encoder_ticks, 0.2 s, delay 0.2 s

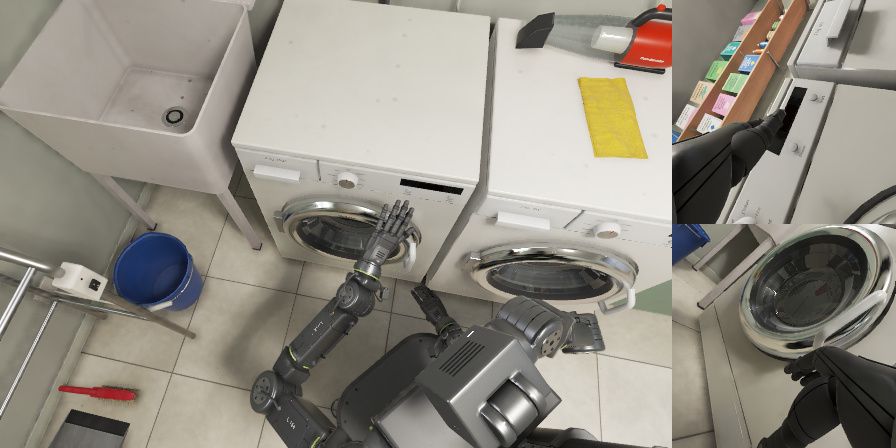R joints -33 41 -42 114 -70 -59 96, 265 -221 280, 42 -19 -89, 90 -6 43, 81, tips 13 -10 103, 18 89 104, 3 90 105, -10 89 102, -23 86 87. L joints 45 16 -65 120 -6 -28 22, 435 -172 687, 69 -63 -36, 14 60 -79, 24, tips 50 -85 64, 22 -119 84, 3 -124 91, -14 -116 88, -35 -99 76. Torso joints 310. Camera 170 156 1579, 35 -23 -91, -61 -79 -3
1678,2509,1571,3346,1249,1379,3140,81,13,-10,103,18,89,104,3,90,105,-10,89,102,-23,86,87,2565,2231,1305,3418,1982,1734,2295,24,50,-85,64,22,-119,84,3,-124,91,-14,-116,88,-35,-99,76,310

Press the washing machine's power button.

1678,2509,1571,3346,1248,1379,3140,81,13,-10,103,18,89,104,3,90,105,-10,90,102,-24,88,86,2565,2231,1305,3418,1982,1734,2295,0,31,-67,79,24,-95,100,4,-34,62,-8,-29,66,-21,-35,71,310
